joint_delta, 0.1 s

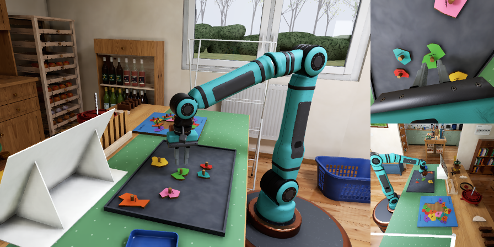R joints -30 -6 118 -1 68 95, 501 253 68, 0 -1 -100, 91 42 0, 24. Camera 349 1089 527, 16 -93 -33, -98 -18 4

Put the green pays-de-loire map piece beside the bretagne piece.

R499503503502494500500
